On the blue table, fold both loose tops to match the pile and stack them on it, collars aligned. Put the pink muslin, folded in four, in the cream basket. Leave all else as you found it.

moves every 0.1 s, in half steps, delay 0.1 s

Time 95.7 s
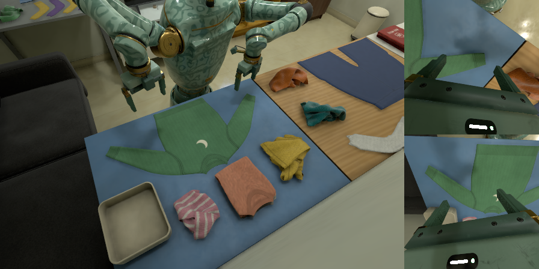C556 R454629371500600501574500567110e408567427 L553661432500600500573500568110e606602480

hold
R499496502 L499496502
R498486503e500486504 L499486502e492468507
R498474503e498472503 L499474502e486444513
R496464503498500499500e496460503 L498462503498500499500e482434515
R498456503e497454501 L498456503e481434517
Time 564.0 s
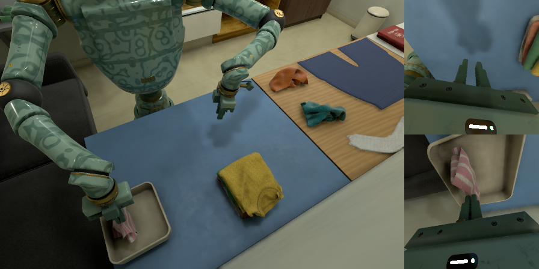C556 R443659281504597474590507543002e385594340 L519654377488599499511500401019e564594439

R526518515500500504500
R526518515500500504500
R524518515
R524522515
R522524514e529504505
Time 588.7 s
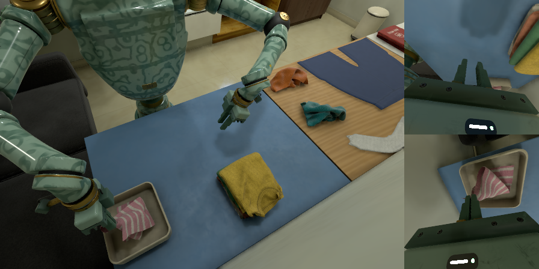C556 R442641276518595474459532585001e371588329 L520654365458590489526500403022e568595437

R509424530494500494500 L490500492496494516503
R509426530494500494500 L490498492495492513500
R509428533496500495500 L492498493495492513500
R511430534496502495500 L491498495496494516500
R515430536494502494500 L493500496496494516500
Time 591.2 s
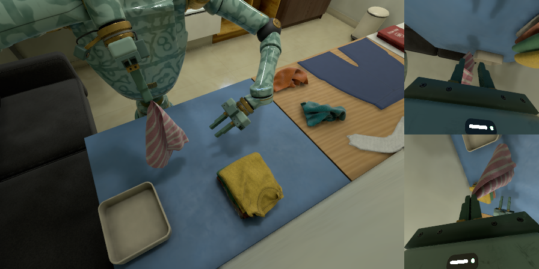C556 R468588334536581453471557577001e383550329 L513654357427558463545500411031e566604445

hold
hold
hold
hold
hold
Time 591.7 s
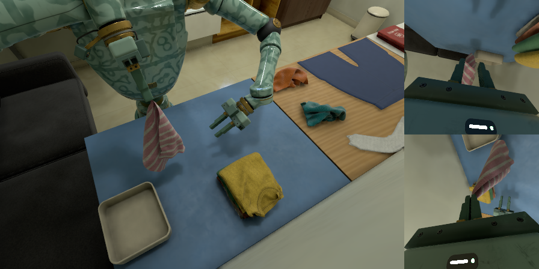C556 R468588333536581454470557577001e383550329 L513654357427558463545500411031e566604445

hold
hold
hold
hold
hold
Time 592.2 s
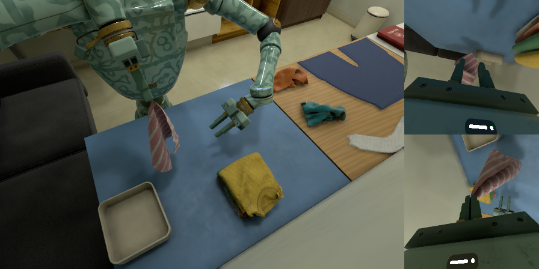C556 R468588333536581454470557577001e383550329 L513654357427558463545500411031e566604445

hold
hold
hold
hold
hold
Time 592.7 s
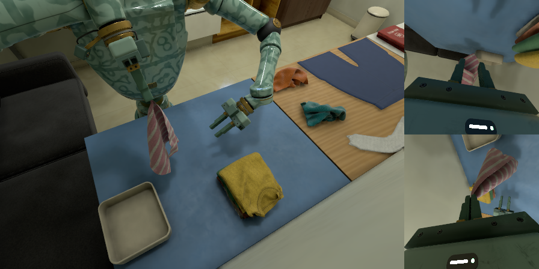C556 R468588333536581454470557577001e383550329 L513654357427558463545500411031e566604445

hold
hold
hold
hold
hold
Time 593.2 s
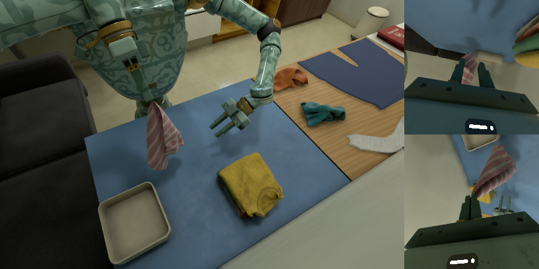C556 R468588333536581454470557577001e383550329 L513654357427558463545500411031e566604445

hold
hold
hold
hold
hold
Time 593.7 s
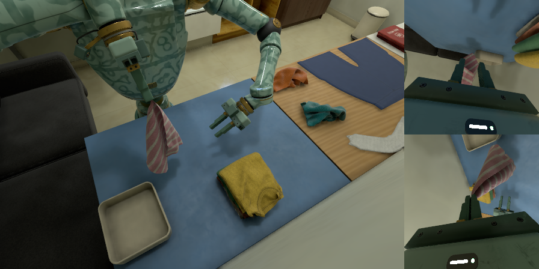C556 R468588333536581454470557577001e383550329 L513654357427558463545500411031e566604445

hold
hold
hold
hold
hold
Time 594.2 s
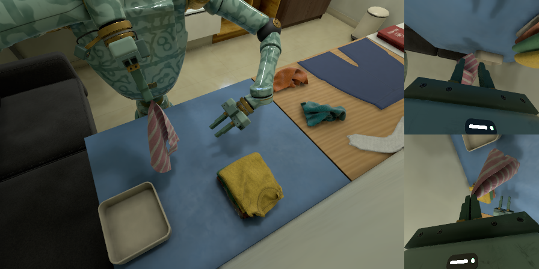C556 R468588333536581454470557577001e383550329 L513654357427558463545500411031e566604445

hold
hold
hold
hold
hold
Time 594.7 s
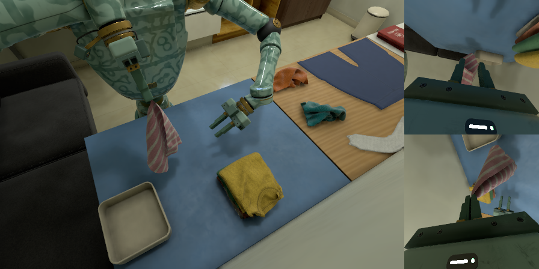C556 R468588333536581454470557577001e383550329 L513654357427558463545500411031e566604445

hold
hold
hold
hold
hold
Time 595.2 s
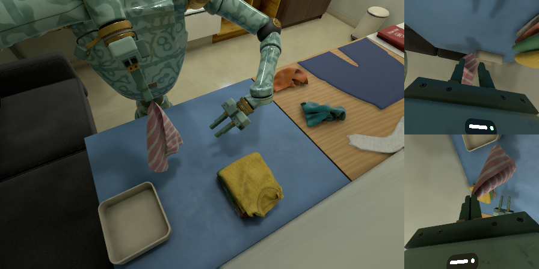C556 R468588333536581454470557577001e383550329 L513654357427558463545500411031e566604445

hold
hold
hold
hold
hold
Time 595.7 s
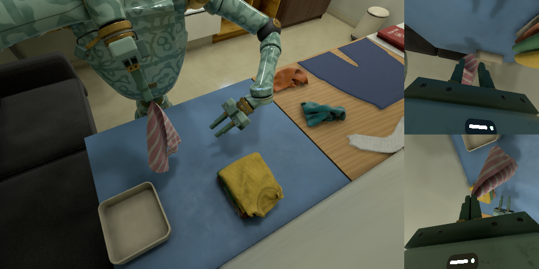C556 R468588333536581454470557577001e383550329 L513654357427558463545500411031e566604445

hold
hold
hold
hold
hold
hold
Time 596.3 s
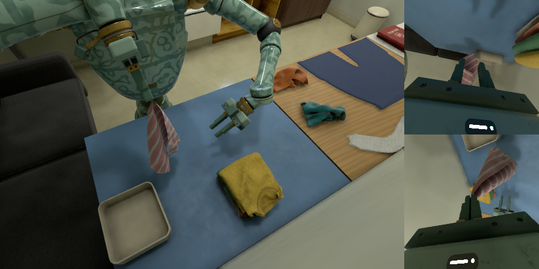C556 R468588333536581454470557577001e383550329 L513654357427558463545500411031e566604445

hold
hold
hold
hold
hold
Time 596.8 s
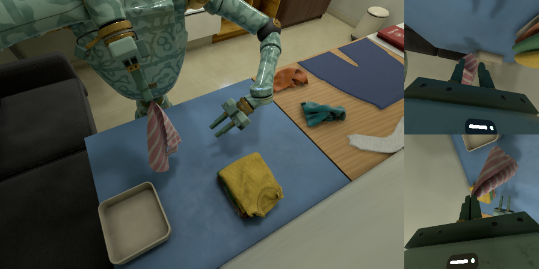C556 R468588333536581454470557577001e383550329 L513654357427558463545500411031e566604445

hold
hold
hold
hold
hold
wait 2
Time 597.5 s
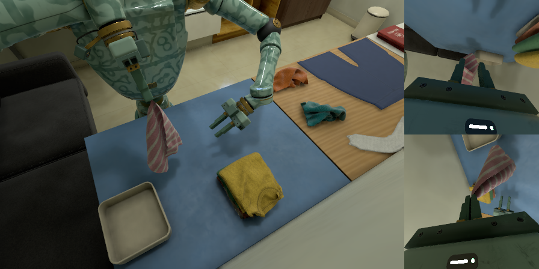C556 R468588333536581454470557577001e383550329 L513654357427558463545500411031e566604445

hold
hold
hold
hold
hold
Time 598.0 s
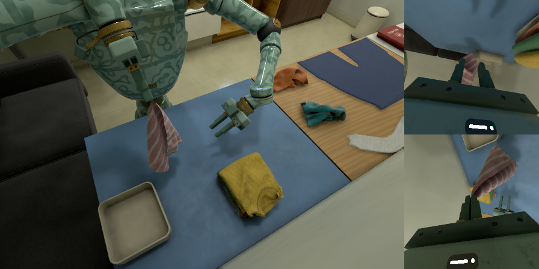C556 R468588333536581454470557577001e383550329 L513654357427558463545500411031e566604445

hold
hold
hold
hold
hold
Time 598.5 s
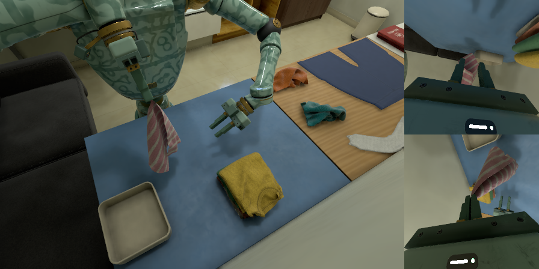C556 R468588333536581454470557577001e383550329 L513654357427558463545500411031e566604445

hold
hold
hold
hold
hold
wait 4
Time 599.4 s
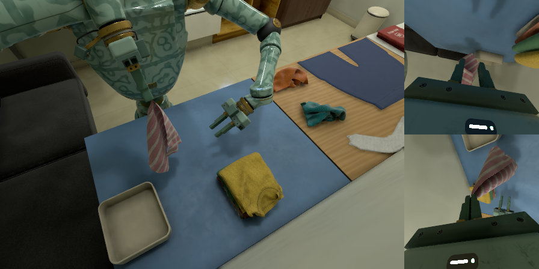C556 R468588333536581454470557577001e383550329 L513654357427558463545500411031e566604445

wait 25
L497498501499496502500
L495496502498492503500
L489494503496488503500
L484492505495482504500
L479490504494476506500
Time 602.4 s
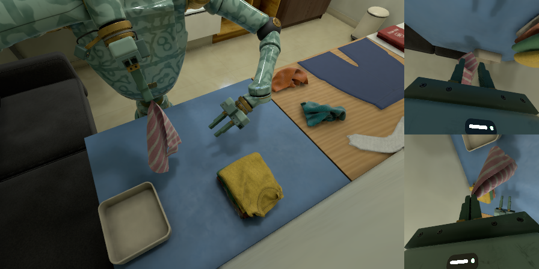C556 R468588333536581454470557577001e383550329 L511653357429556457551499414031e566604449

L476490503494472506503
L471490502494472506500
R499500502 L470490504493472508500
L473490503494474506500
L473490503494476506500
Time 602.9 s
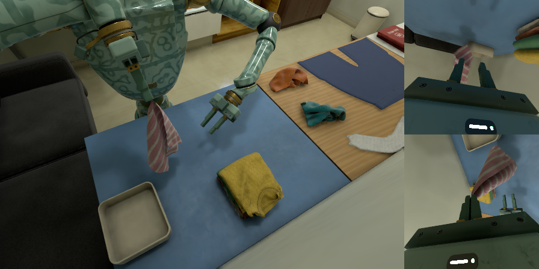C556 R468588334536581454470557577001e383550329 L504651358439549438571498429034e566602454

L467488502493478508500
L461488504493476508500
L462488502494474506503
L468488500493470505500
L469488499493468505500
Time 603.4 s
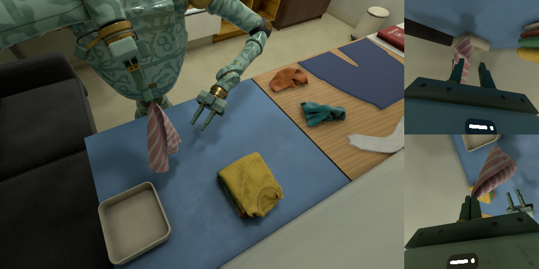C556 R468588334536581454470557577001e383550329 L495648358451542423584500446037e555618464

L464490498494468503500e396594543
L460490498495470502500
R500498500 L455490498495470502500
L455490498495470502503
L457492499495472502500
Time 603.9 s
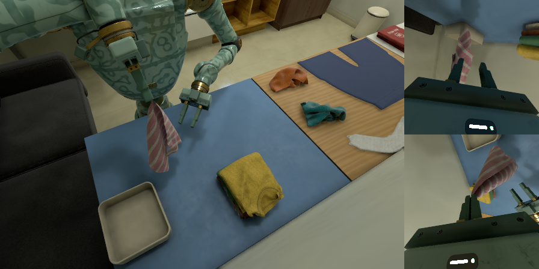C556 R468588334536581454470557577001e383550329 L485646358474536411596500472037e523640473

L464492498495478502500
L475494500497486501500
L487498499
L494498499500498500500
hold
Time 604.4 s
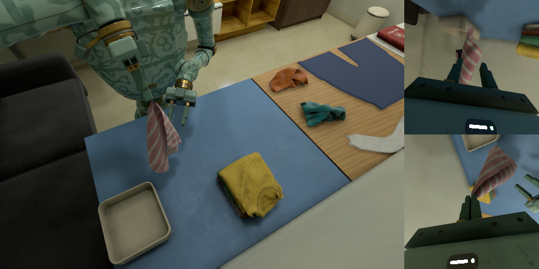C556 R468588334536581454470557577001e383550329 L478645358486534407599500485040e506644476

L499500502
L499500502
hold
hold
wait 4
R500500500500498500500
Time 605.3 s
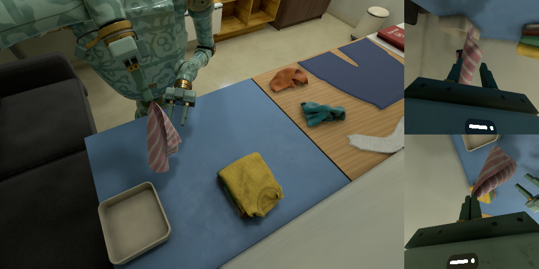C556 R468588334536581454470557577001e383550329 L477645358486534407599500486040e505644476

R500500500500496500500 L502500501500502500500
R500498500500492500500 L503500502500506500500
R500498500500488500500 L505498503500508500500
R500500500500482500500 L507498504500512500500
R500500500498478499500 L510498503501514498500
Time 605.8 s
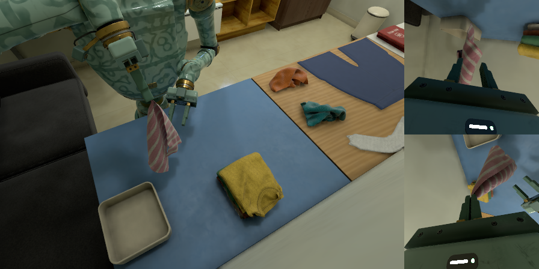C556 R469588333540581457463557574001e381553328 L479645358481534408598500480040e513643475

R500500500498476499500 L511498504501516498500
R502500501500474500500 L511498504503516499500
R502500501500472500500 L510498503502518501500
R500500500500472500500 L510498503500518500500
R500498500500474500500 L510498503501518498500
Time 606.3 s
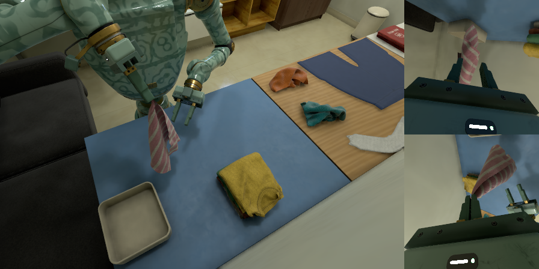C556 R469588333549581468447557563001e376561327 L482644359468535412594500465040e531637471

R501498503500474500500 L510498503503518499500
R502500501500474500500 L509498500503518499500
R500500500500472500500 L509498500501518498497
R500500500500472500500 L506498501501518498500
R501500503500472500500 L506498501500518500500
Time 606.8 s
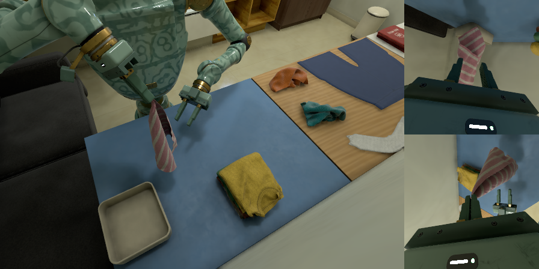C556 R469588334556581481433557547001e373568327 L484644359454537419587499450040e547627465

R502498501500474500500 L507496499500518500500
R501500503500474500500 L507496499503518499500
R501500503500472500500 L505498498503518499500
R501500503500472500500 L505498498501518498500
R501498503500472500500 L504498497501518498500
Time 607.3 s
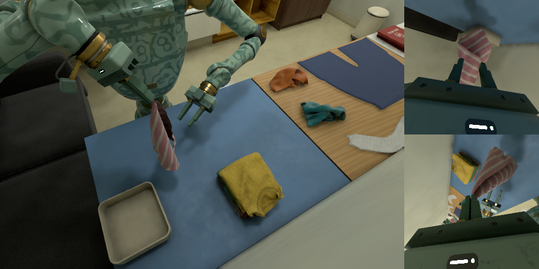C556 R469588334558581496423557529001e372572327 L486643359442538428578500437037e559615456

R501498503500472500500 L504498497501518498500
R501500503500474500500 L504498497503518499500
R501500503500474500500 L505498496501518498500
R501498503498472499500 L506498494501518498500
R501500503500472500500 L506498494502516497497
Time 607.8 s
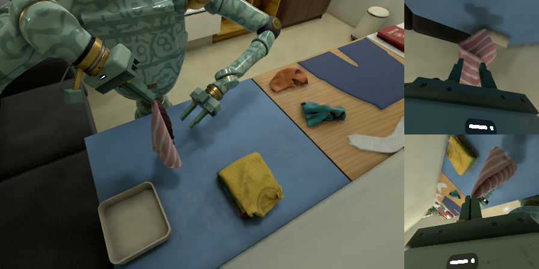C556 R470588334558581510418557509001e373576327 L487643357432540439567500426037e567601446

R501500503500472500500 L506498494502516497497
R501498503500474500500 L502496497501518498500
R501498503500474500500 L501494494501518498500e496504486
R501500503500474500500 L499496493501518498500
R502500501500472500500 L500496491501518498500
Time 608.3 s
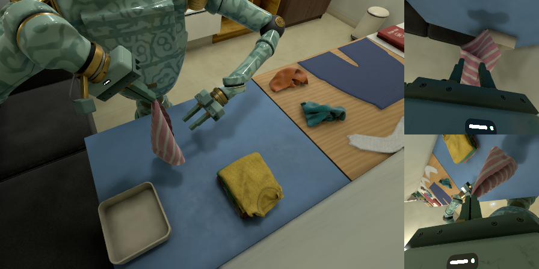C556 R470588335553581525419557489001e377577327 L488642355424542450555499416034e567600442

R502500501500472500500 L501498494501518498500
R502498501500474500500 L502496492501518498500
R499500502500474500500 L500496491501518498500
R499500502498472499500 L500496491501516498500
R500500500498472499500 L500498491501516498500
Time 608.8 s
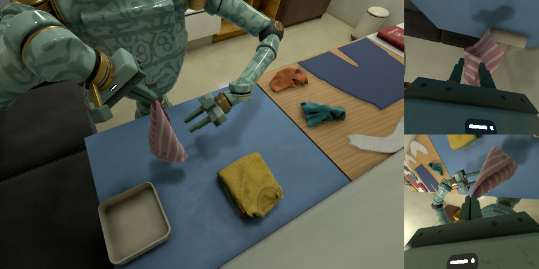C556 R470588335546581537424557469001e382577327 L489641353418544464540500408034e565603436

R502498501499472502500 L500496491501518498500
R502498501499474502500 L499496490501518498500
R502498501500476500500 L499496490501516498500
R500500500500478500500 L499496490499514497500
R500500500500480500500 L498498492498512499500
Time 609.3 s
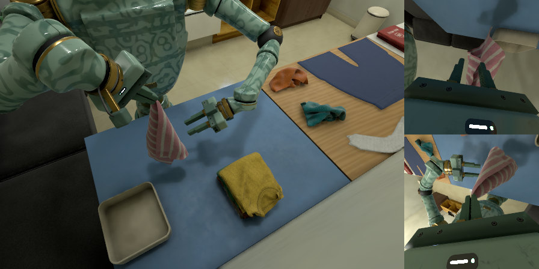C556 R471588335536581547434557452001e389575327 L489640350414545477526500403034e563604428

R499498502500484500500 L498498495500510500500
R499498502500490500500 L497498496
L499498497501504498500
R499500502500498500500
hold
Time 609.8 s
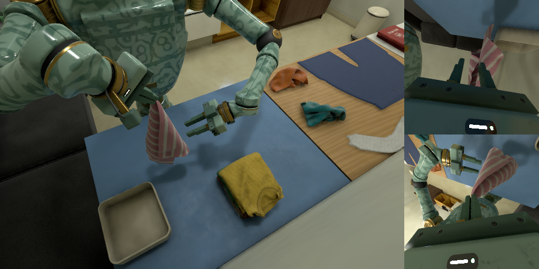C556 R471588335532581550438557446001e391574327 L489640349413545482520500402034e562604425

L499500502
hold
hold
hold
hold
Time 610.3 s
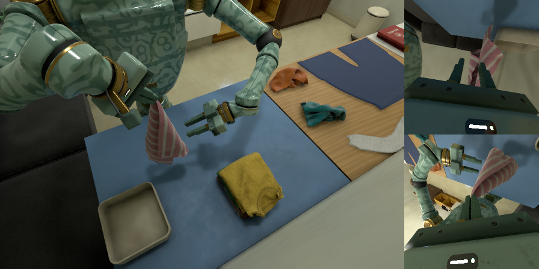C556 R471588335531581550438557446001e391574327 L489640349413545482520500402034e562604425

hold
hold
hold
hold
hold
